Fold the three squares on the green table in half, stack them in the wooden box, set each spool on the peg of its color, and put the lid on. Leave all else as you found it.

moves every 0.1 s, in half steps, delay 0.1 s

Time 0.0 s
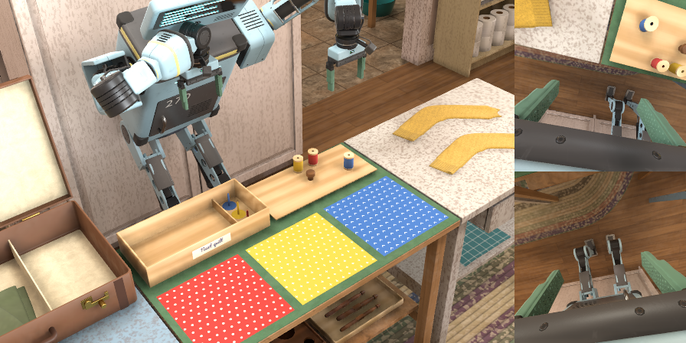C537 R445763687500600500418500442110e396720630 L555762704500600500418500442110e548707782

hold
R500494500e508510497 L500494500
R500482500e523524493 L500480500e491472500
R500466500e531524494 L500464500498500499500e487450500
R499452502498500499500e529510498 L500450500e486442502
R499444502e527500504 L499442502e485442500
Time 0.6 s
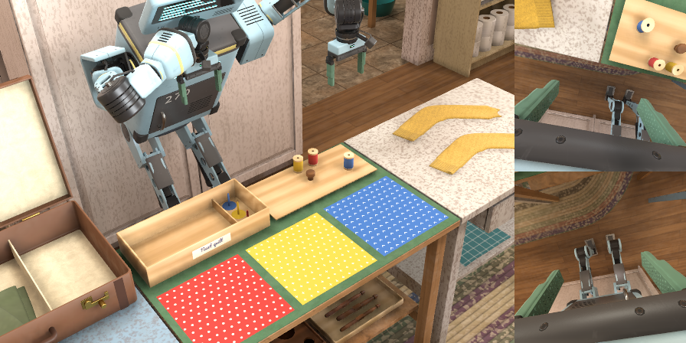C537 R445758687500600500418500442110e400723629 L555758704501600499418500442110e546702782

R499450502e520494505 L499448502e487448499
R500456500e513488506 L500456500e491452500
R500460500500500500500e510486507 L500460500e492452498
R500460500e512488508 L500460500e492452498
R501468498e510494507 L501468498e495456496
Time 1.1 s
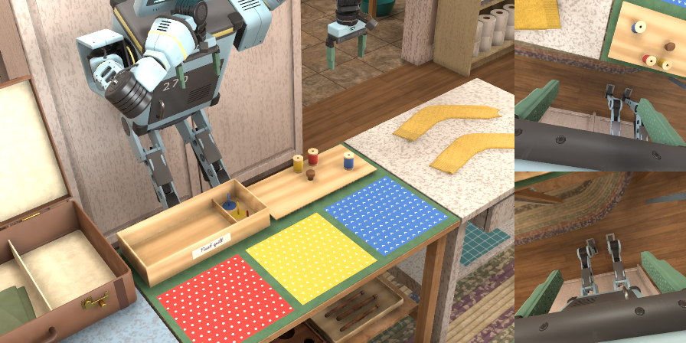C537 R445744687500600499418500443110e405721630 L555743705501600499418500442110e543687782

R503484499502500501500e506502505 Le498466495
Re502508501 L503502499502500501500
hold
hold
hold
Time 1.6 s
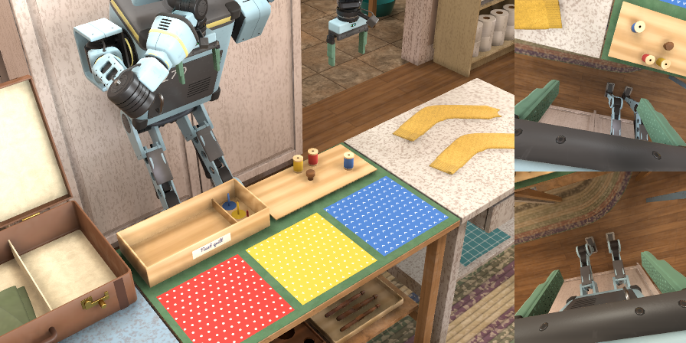C537 R445741687500600500418500443110e407721631 L555741704500600500418500442110e542680781

hold
B502501500
B507506500
B515513500
B522519500
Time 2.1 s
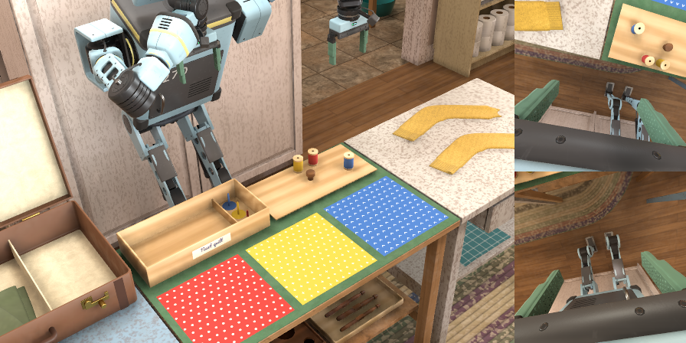C537 R447741686500600500418500443110e408721631 L557740704501600500418500442110e544680780

B529524500
B534528500
R501500498 B538532500
B540534500
B541534500
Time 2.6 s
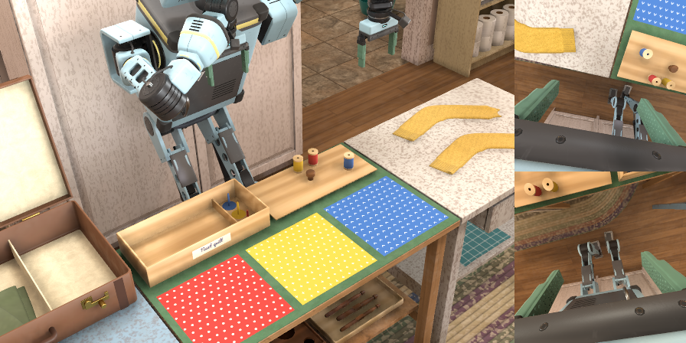C537 R470741680500600500418500443110e429721625 L580740698500600500418500442110e564680775

B540533500
B538532500
B534529500
B529524500
B522518500
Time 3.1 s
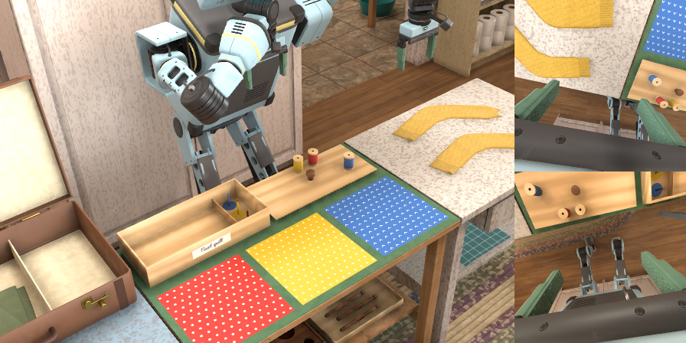C537 R497741674500600500418500443110e455721619 L606741691500600500418500442110e591680768

B515513500
B508507500
hold
hold
hold
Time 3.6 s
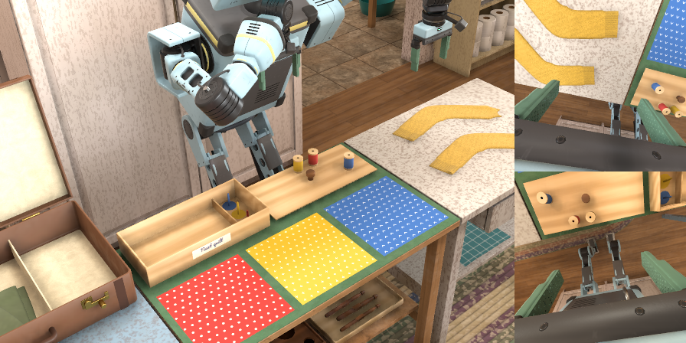C537 R504741672500600500418500443110e465721616 L613741689500600500418500442110e600680766

hold
hold
R506508492500506500494e486490496 L492518512496508500494
R510518483500514500484e475482493 L480538524490516502484
R515526476500522500500e467484489 L472554538486522502500
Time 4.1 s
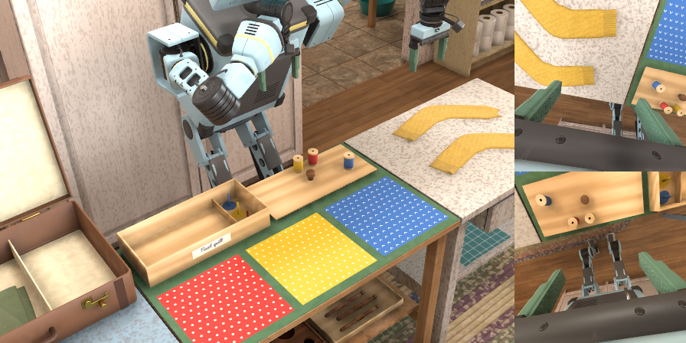C537 R504742670500600500416500445097e463720616 L612743691500600498416499446097e600681768

R520532472500528500490e466486489 L468566547483526503490
R521534468500528500500e467482491 L462572549480530504500
R521536468500528500490e474484495 L460574548480530504490
R521534468500528500500e478484496 L460570548481530502500
R519534467501530498490e479488497 L462570549481530502490
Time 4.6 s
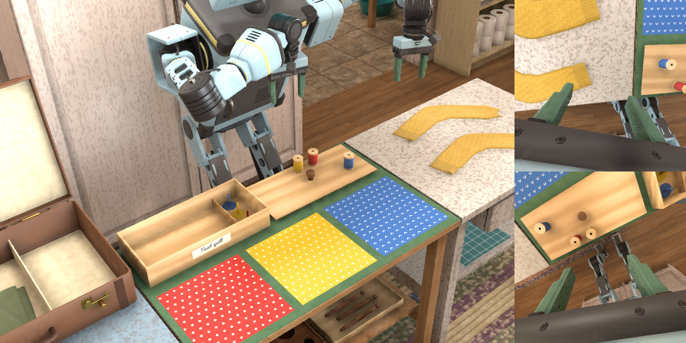C537 R509751662499600500405499468074e455716613 L602762704495598481405489470074e606697789

R519532467499528497500e483500494 L463568547481530502500
R519534469500526500491e493510497 L462566544483530503491
R521532468500528500500e497516497 L462562535485530504500
R522536466498530499493 L463564527486532502493
R523544464500532500500 L466564513491532500500
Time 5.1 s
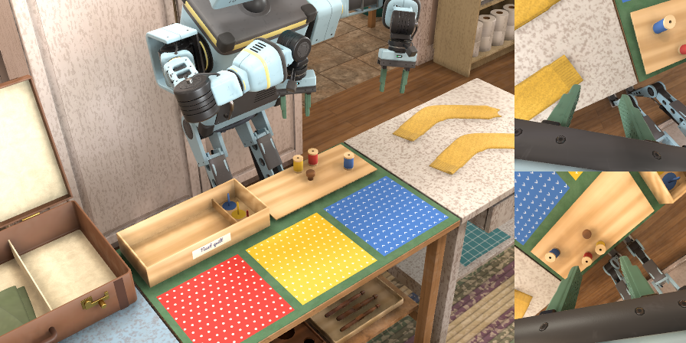C537 R515761654500600500400500495049e452716612 L593779715485594468401484500049e604733808

R524540463500534500500 L469550495493532497500
R515528472500524500500 L480532491497522497500
Le503508495
L498500499500502500500e496538498
R501498503 Le493550497
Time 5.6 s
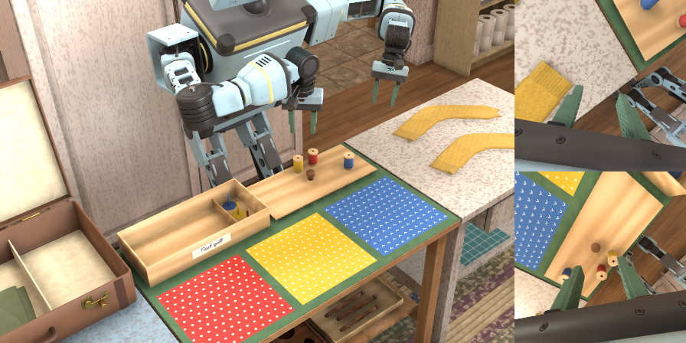C537 R519768647499600500401499515048e452721612 L587789715480592467403486520048e602741810

L500500500e491554491
Le489558491
L500502500500500500500e487558485
R500500500 L498500499e485558484
Le485560480
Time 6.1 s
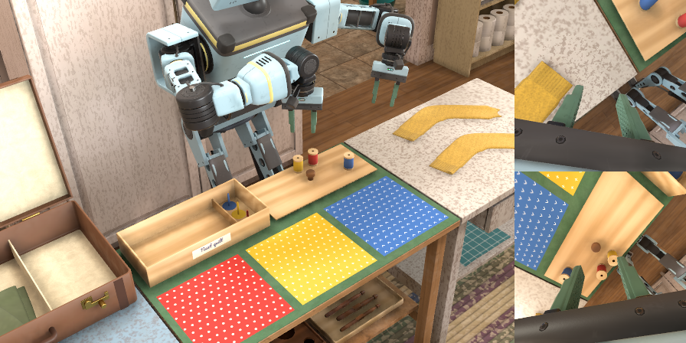C537 R519767647500600500401500515048e452721612 L587789715480592467403487520048e600757808

R501502498500500500497 L499500497500502500497e485558475
R508514486500512500500 L492510479502512496500e505534460
R518530471500526500500 L486522454504524491500e524516438
R521540463500530500500 L486522439505528489500e528520414
R522536466501528498500 L488512431507528490500
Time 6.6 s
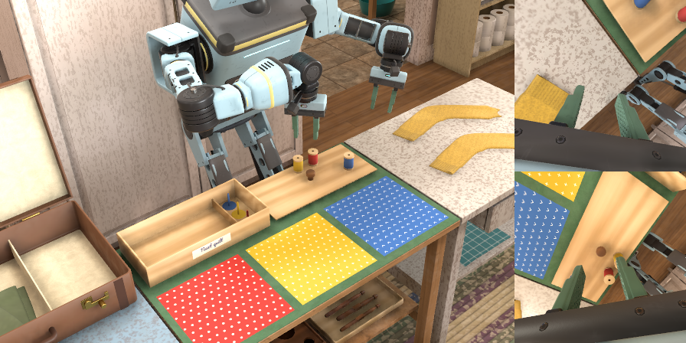C537 R521772643499600500404499527045e452723612 L585791709481594471405490531045e600768798

R520534470501528498500 L489508427509526489500
R521536468500530500500 L490506416508528486500e518508379
R523540464500532500500 L489508409509530484500e524480381
R524538463498532499500 L491508405511530485500e522462385
R521540463500532500500 L492506406511530485500e516454388
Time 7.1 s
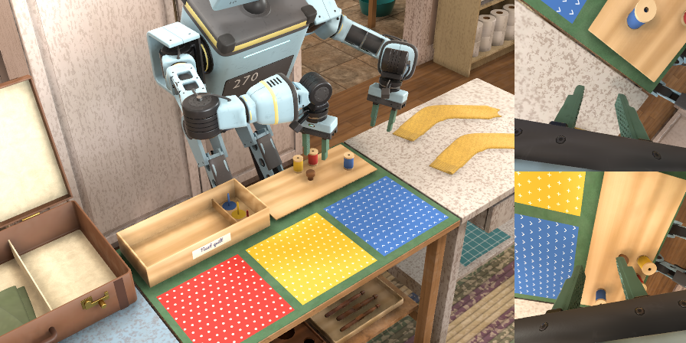C537 R527782634500600500415499553045e454728612 L583794686486598485416496555045e606771766

R523538464501532498500 L492506408508530486500e507448393
R523540464500532500500 L492508408508530486500e497452395
R523538464498532499500 L494506407508530486500e487454395
R521536468498528499500 L494506413508528488500e475468405
R517528473498522499500 L496502428505522489500
